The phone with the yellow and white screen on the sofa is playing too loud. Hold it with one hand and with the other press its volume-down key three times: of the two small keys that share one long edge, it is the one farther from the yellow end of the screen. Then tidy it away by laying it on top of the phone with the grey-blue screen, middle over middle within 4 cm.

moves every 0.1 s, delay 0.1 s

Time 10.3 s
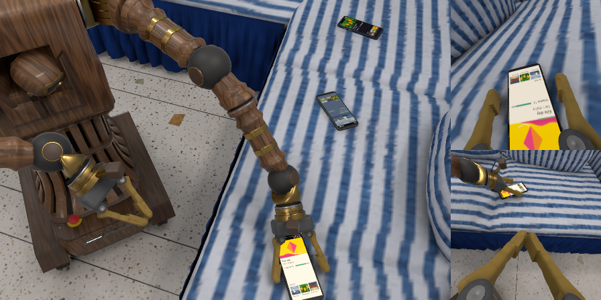C553 R462669332570566473455511412000e354603334 L543709316517554418402499479099e491631406

L496497504499500499460
L496497504499500500460
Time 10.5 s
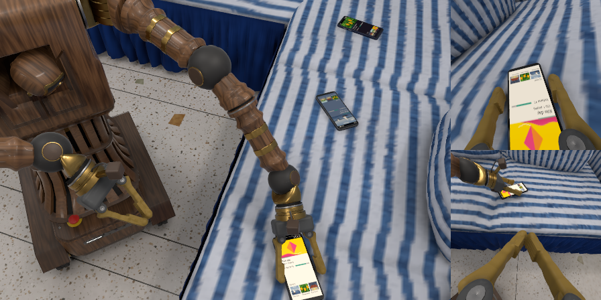C553 R462669332570566473455511411000e354603334 L543709316517555418402499479074e491631406

L497498504500500500490
L497497505500500500490
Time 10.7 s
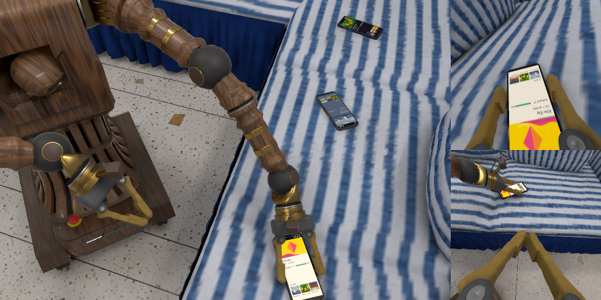C553 R462669332570566473455511411000e354603334 L543709316517554418402499479073e491631406

L496498505500499500490
hold
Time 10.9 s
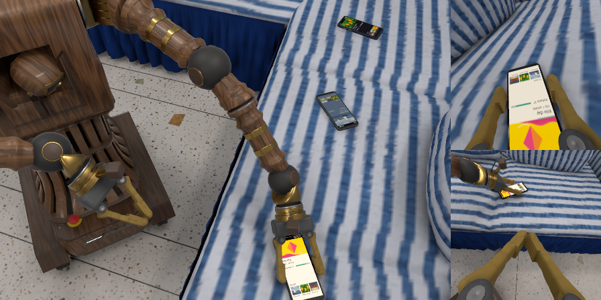C553 R462669332570566473455511411000e354603334 L543709316517554418402499480073e491631406

hold
hold
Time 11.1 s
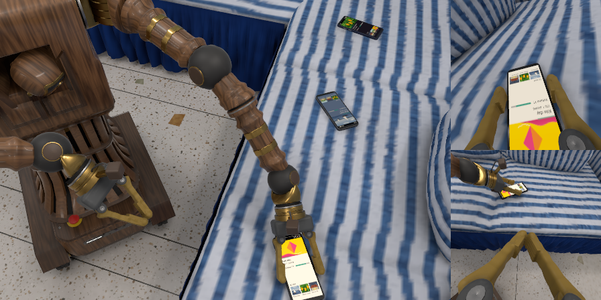C553 R462669332570566473455511411000e354603334 L543709316517554418402499479073e491631406

hold
hold
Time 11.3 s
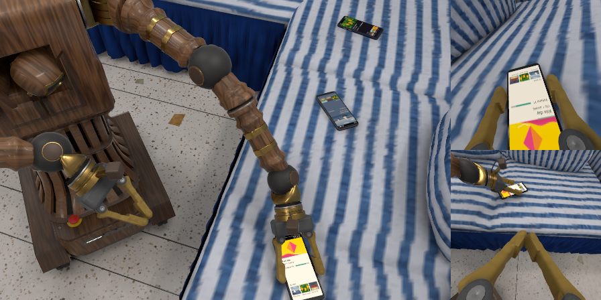C553 R462669332570566473455511411000e354603334 L543709316517554418402499479073e491631406

hold
hold
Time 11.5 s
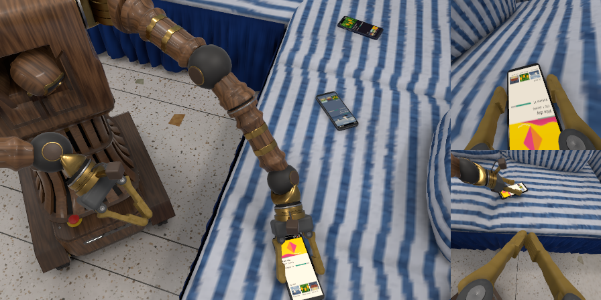C553 R462669332570566473455511411000e354603334 L543709316517554418402499479073e491631406

hold
L496497505
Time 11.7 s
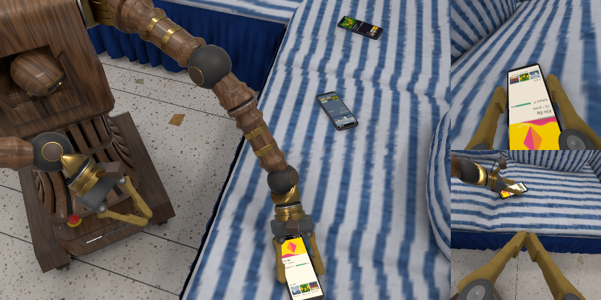C553 R462669332570566473455511411000e354603334 L543709316517554418402499479073e491631406

hold
hold
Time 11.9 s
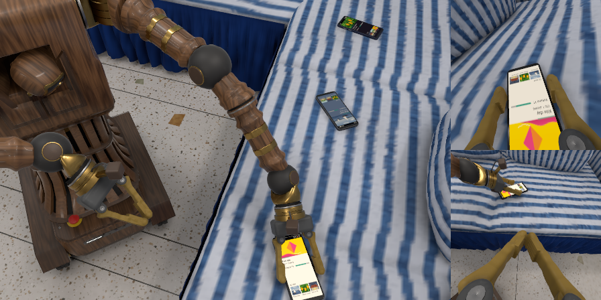C553 R462669332570566473455511412000e354603334 L543709316517554418402499479073e491631406

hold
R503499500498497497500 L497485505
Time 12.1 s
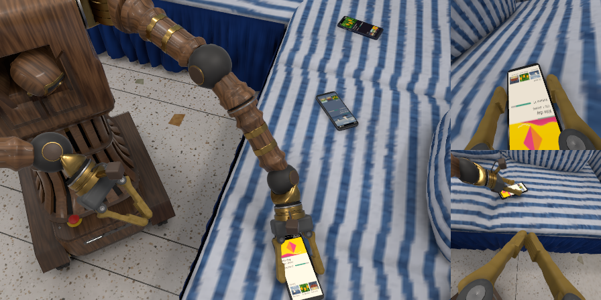C553 R462669332570566473455511412000e354603334 L543709316517554418402499479073e491631406

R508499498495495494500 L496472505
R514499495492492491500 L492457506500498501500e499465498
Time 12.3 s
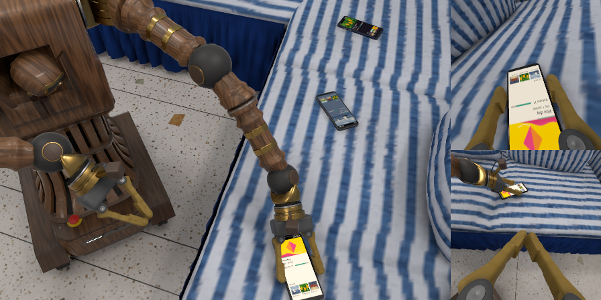C553 R462669332571566473456511411000e354604334 L543708317517554418402499479073e491630407

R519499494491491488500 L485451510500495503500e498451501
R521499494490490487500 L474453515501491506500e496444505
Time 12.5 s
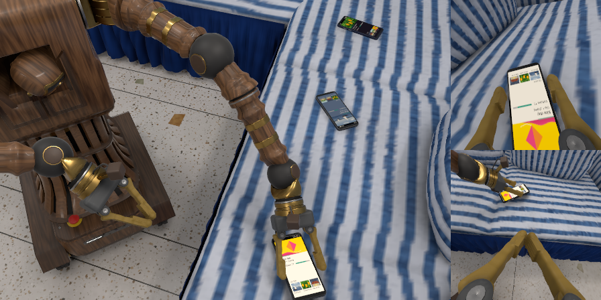C553 R465669331575561474460509409000e354607333 L542701317518554418402499478075e492622407

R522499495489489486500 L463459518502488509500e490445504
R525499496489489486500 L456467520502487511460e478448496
